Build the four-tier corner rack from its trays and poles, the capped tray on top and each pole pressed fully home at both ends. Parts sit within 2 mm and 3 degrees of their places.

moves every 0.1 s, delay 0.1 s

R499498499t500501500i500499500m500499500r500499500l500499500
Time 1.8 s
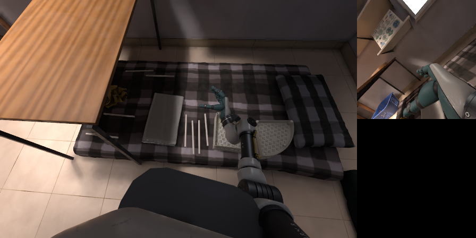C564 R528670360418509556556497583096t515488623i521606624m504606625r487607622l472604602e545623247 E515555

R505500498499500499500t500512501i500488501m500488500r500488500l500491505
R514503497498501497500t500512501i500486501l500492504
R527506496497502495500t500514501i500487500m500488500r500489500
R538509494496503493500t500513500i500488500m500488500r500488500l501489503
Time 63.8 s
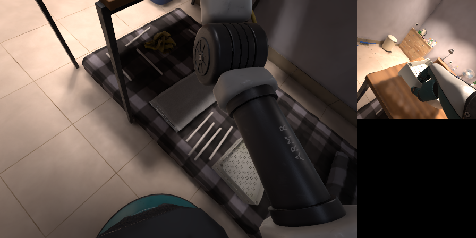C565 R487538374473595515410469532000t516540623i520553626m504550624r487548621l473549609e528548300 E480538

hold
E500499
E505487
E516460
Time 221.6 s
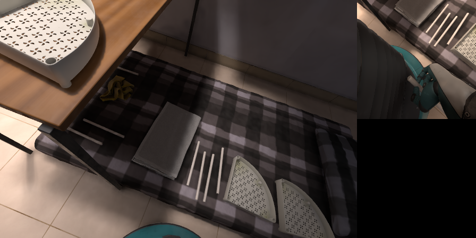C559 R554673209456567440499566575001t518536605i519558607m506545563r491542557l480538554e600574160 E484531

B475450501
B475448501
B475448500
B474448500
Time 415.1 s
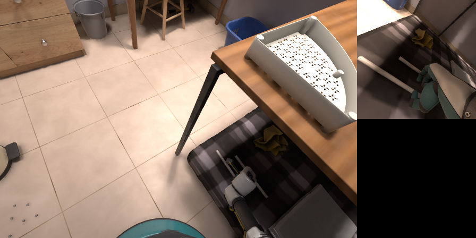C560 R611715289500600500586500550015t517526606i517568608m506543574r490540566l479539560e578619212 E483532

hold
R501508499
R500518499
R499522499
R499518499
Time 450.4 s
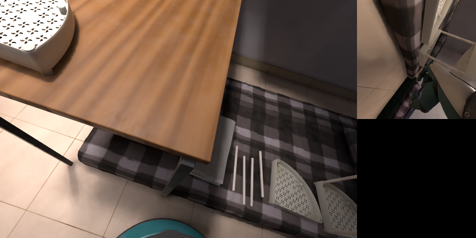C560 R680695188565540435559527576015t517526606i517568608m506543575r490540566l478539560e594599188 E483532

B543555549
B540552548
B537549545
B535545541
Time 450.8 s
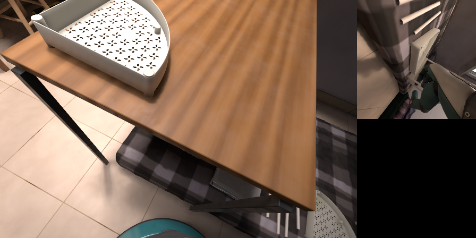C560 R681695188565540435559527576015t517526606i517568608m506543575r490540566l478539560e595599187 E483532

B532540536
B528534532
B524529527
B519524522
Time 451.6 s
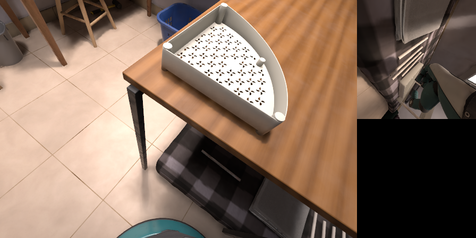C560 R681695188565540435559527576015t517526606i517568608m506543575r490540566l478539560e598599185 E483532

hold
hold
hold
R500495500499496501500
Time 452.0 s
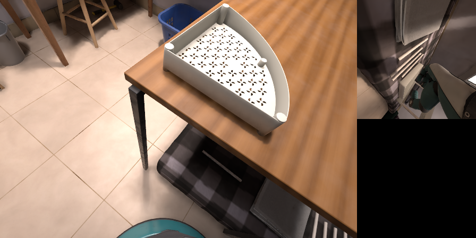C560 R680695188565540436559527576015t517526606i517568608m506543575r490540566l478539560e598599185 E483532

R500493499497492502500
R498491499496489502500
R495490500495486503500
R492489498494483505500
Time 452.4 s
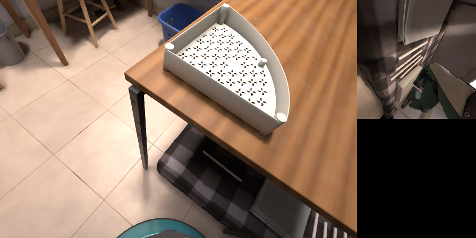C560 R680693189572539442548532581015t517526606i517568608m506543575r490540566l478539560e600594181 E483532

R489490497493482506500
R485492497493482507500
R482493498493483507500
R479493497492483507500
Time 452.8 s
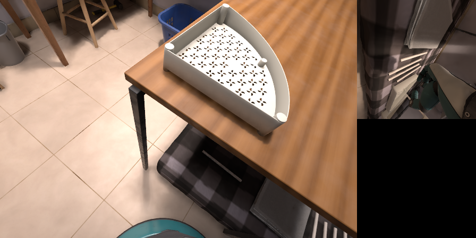C560 R676690189581541458523544587015t517526606i517568608m506543575r490540566l478539560e604584175 E483532

R476494496492483507500
R473495495493483508500
R470495495493483508500
R467495495493483508500
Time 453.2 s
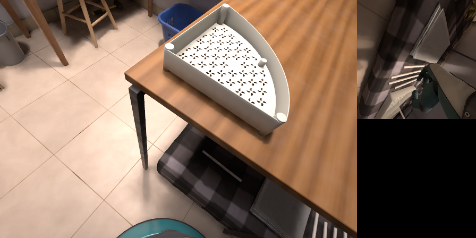C560 R665689188585546473497554584015t517526606i517568608m506543575r490540566l478539560e607575170 E483532

R464494496493483509500
R462494495494483509500
R459494496494483509500
R456494497495482509500
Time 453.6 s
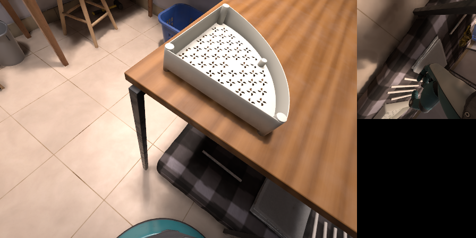C560 R650687187583554490470560574015t517526606i517568608m506543575r490540566l478539560e609566168 E483532

R454493498496482509500
R452493500497483509500
R449492503499482509500
R447491507501482509500
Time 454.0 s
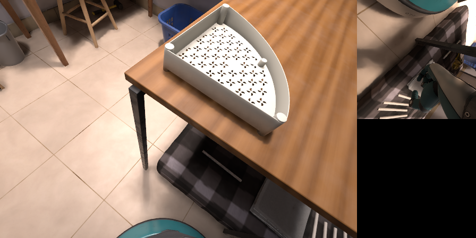C560 R631685187576564507446558560015t517526606i517568608m506543575r490540566l478539560e609560165 E483532

R446490511502483509500
R446489516504484508500
R449489521506485507500
R451488526508486506500
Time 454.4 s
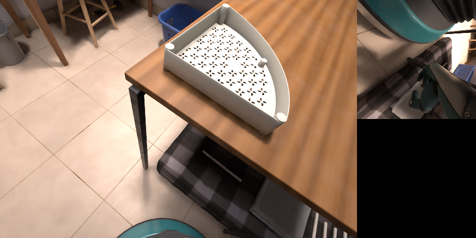C560 R608682193565571527426549547015t517526606i517568608m506543575r490540566l478539560e608557163 E483532

R453488530509488506500
R456488535511490505500
R459487539513492504500
R463487543514494504500
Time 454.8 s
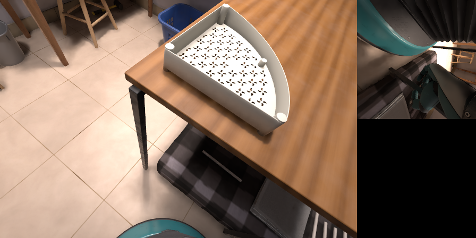C560 R589677207554570547416537540015t517526606i517568608m506543575r490540566l478539560e606559162 E483532

R467487545514496504500
R472487548515498503500
R475486550515501503500
R480487551514504503500
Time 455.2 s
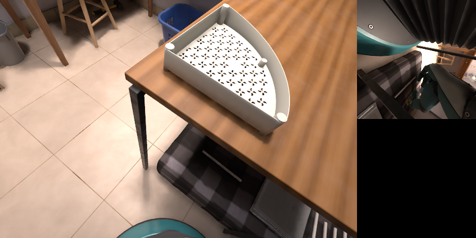C560 R576672227548561563413525542015t517526606i517568608m506543575r490540566l478539560e603568161 E483532

R484487553514506503500
R490489555514508504500
R495490556513511506500
R500493556511513507500
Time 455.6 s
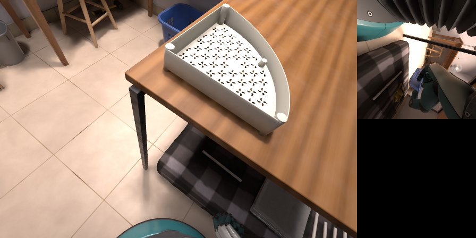C560 R571667250552550569417511554015t517526606i517568608m506543575r490540566l478539560e597581164 E483532

R504496554510515508500
R507500550508516509500
R510503545506516511500
R512505540504516511500
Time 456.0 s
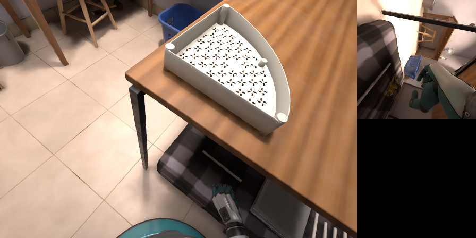C560 R574667272560549563430494572015t517526606i517568608m506543575r490540566l478539560e591595171 E483532

R513508536503516512500
R513511532502516513500
R513513529501516513500
R513514527500515513500
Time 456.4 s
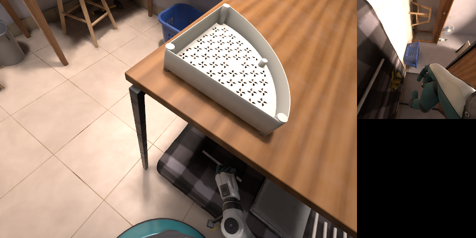C560 R580672286564558551451480585015t517526606i517568608m506543575r490540566l478539560e585606180 E483532

R513515524499515513500
R513516521499515514500
R511516518499514513500
R507510511499508508500
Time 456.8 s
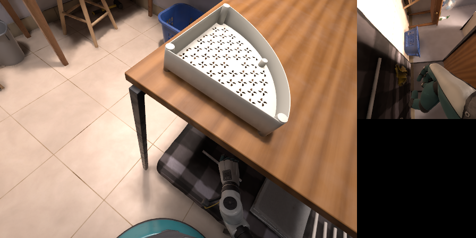C560 R585679295561571537475473593015t517526606i517568608m506543575r490540566l478539560e580613189 E483532

R502502503500503503500
R500498500
hold
R500500501500501501500
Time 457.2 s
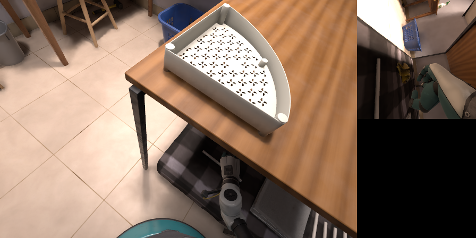C560 R586681297559574534481472594015t517526606i517568608m506543575r490540566l478539560e580613190 E483532

R504507506499505506500
R508514511498510511500
R509519513498513514500
R508520512498515514500
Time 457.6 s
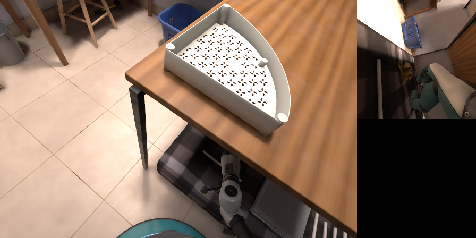C560 R588686300553580527493473596015t517526606i517568608m506543575r490540566l478539560e578616196 E483532

R508520511498515514500
R507520510498514514500
R506520508498513515500
R505520506498514515500
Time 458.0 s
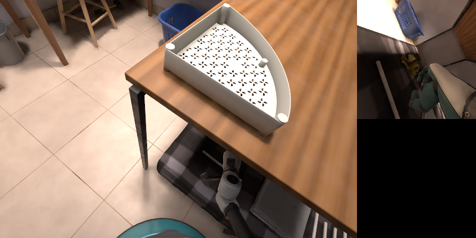C560 R591696304540590515518476596015t517526606i517568608m506543575r490540566l478539560e574619205 E483532

R504519505498514514500
R503519504498514514500
R503519503498514514500
R502518501497514514500
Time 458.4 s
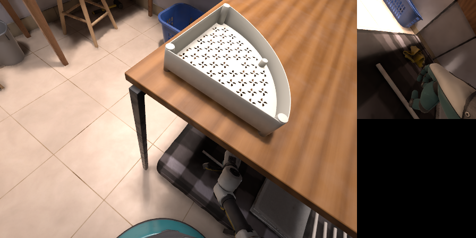C560 R592705306522597506541485590015t517526606i517568608m506543575r490540566l478539560e571621212 E483532

R501517500497514513500
R501515500498513511500
R501511500499510509500
R500507499499507506500
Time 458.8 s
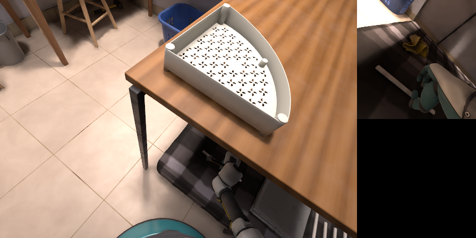C560 R592713306505600501559497581015t517526606i517568608m506543575r490540566l478539560e569622219 E483532

R500502499499504503500
R499499500500502501500
R500498500
hold
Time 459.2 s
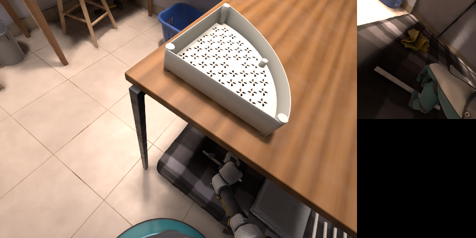C560 R592715306500600500563500578015t517526606i517568608m506543575r490540566l478539560e569622220 E483532

R500500500
R500508500
R500517499
R499521498
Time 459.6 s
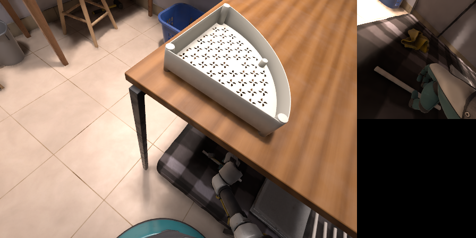C560 R592717306500600500563500578015t517526606i517568608m506543575r490540566l478539560e567622223 E483532

R499518499
R500513500
R500510500
R500505500
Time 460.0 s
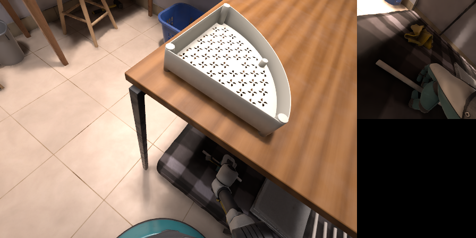C560 R592725305500600500563500578015t517526606i517568608m506543575r490540566l478539560e565622231 E483532

R500500499
hold
Rt500500501i499501501
Rt501504501i500496501
hold
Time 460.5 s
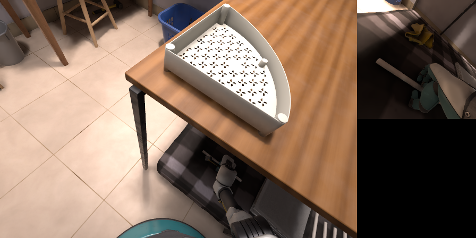C560 R592726306500600500563500578014t517526606i517567607m506543575r490540566l478539560e565621232 E483532

Rt501505500
Ri500496501
Ri500496501
Rt500502500i500496500
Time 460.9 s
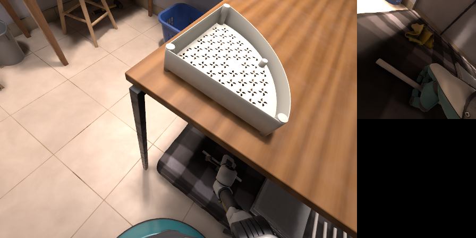C560 R592726306500600500563500578007t518531606i518563607m506543575r490540566l478539560e565621232 E483532

Rt500502500i501496500
Rt500503500i501496500
Rt500503500i500496501
Rt500502499i500498499m500500499l501500499
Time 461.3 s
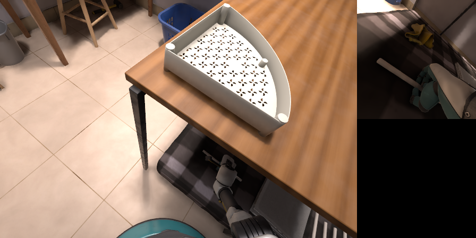C560 R592726306500600500563500578003t518533606i519559607m506543575r490540566l478539560e565621232 E483532

Rt501509495i501492495m500500497r500500498l501500498
Rt502516491i503485491r500500497l501500497
Rt502517490i503484490m500500497r500500497
Rt502517491i503484491m500500497r500500497l501500497
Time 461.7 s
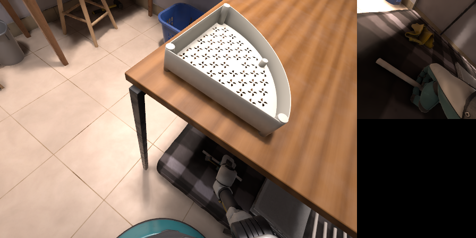C560 R592726306500600500563500578000t518535605i519558606m506543572r490540564l479539558e565621232 E483532

Rt502517491m500500497r500500497
Ri502483491m500500497r500500497l500500498
Rm500500497r500500497l500500498
hold
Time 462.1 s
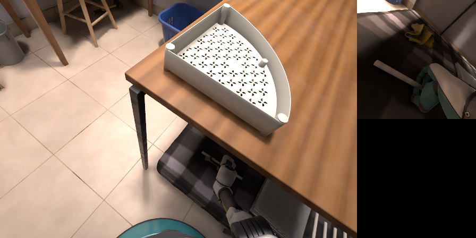C560 R592726306500600500563500578000t517536605i520557606m506543568r490540560l479539555e565621232 E483532

Rt503517490m500500497r500501497l500501498
hold
hold
Rm500501498r500501499l500501499
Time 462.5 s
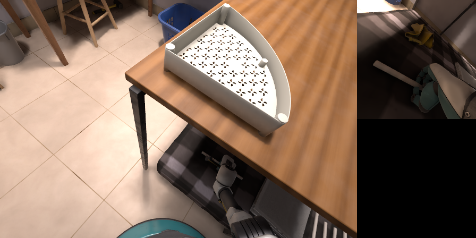C560 R592726306500600500563500578000t517536605i520557606m506544564r490541557l478540552e565621232 E483532

hold
hold
Rm500501499r499501499l500501499
hold
hold
Rr500501500l502498502
hold
Rl502498502
Rl501498502
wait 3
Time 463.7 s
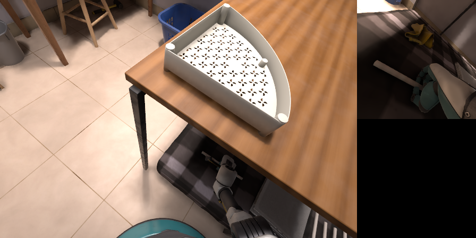C560 R592726306500600500563500578001t517536605i520557607m506545562r490543557l479538554e565621232 E483532

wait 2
R499492500
R499486500
R500479501
R500476500
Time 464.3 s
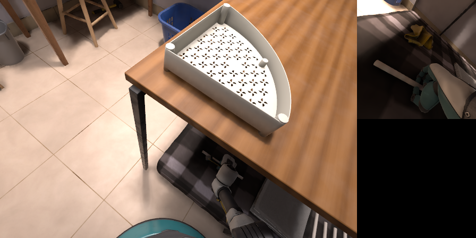C560 R592722306500600500563500578001t517536605i520558607m506545562r490543557l479538554e566622226 E483532

R500474499
R500476499
R500484499
hold
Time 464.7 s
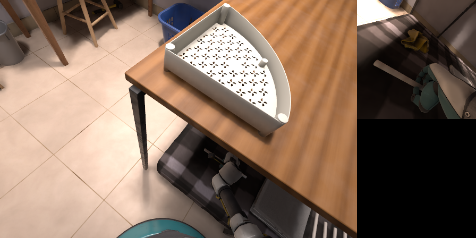C560 R592714306500600500563500578001t517536605i520558607m506545562r490543557l479538554e569622219 E483532

hold
hold
hold
R495490505502500503500
R489480510505500506500
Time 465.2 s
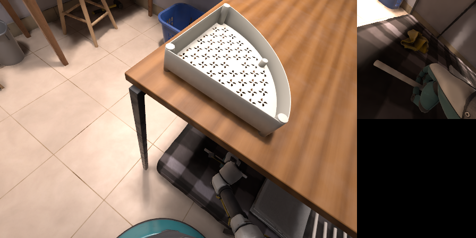C560 R591713306499600501563500578001t517536605i520558607m506545562r490543557l479538554e570622219 E483532

R482470513507500510500
R475464512508499514500
R468459509508496516500
R464458502507495517500
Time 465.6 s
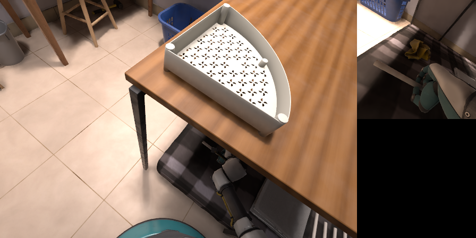C560 R581699312481598511561503579001t517536605i520558607m506545562r490543557l479538554e574620212 E483532

R462460495506494518500
R461461489506493518500
R461462483505492517500
R462464477504492516500
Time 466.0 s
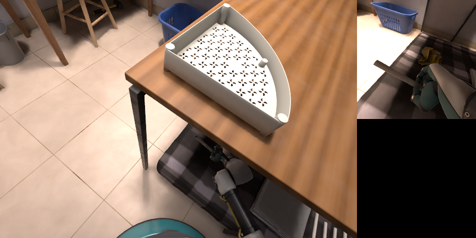C560 R564683308457589516552510585001t517536605i520558607m506545562r490543557l479538554e579617201 E483532

R464466472502492516500
R466468469501493516500
R468469466500493515500
R469470462500494514500
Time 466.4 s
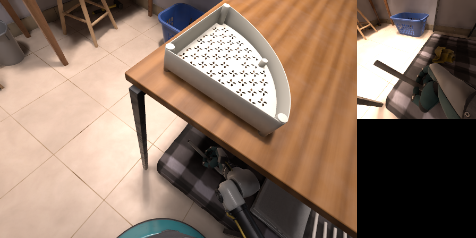C560 R549669296437577513540518590001t517536605i520558607m506545562r490543557l479538554e584611190 E483532

R473471458499494514500
R476473456497495514500
R479475453495496514500
R482477451494497513500
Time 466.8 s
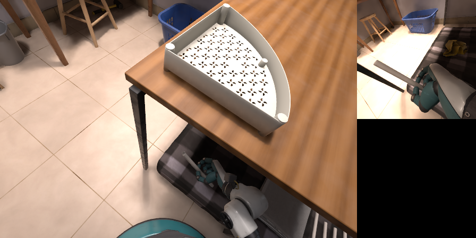C560 R537658279423564506530527591001t517536605i520558607m506545562r490543557l479538554e588602177 E483532

R487481447492499511500
R493485445491500510500
R500492444489501507500
R506499444487502504500
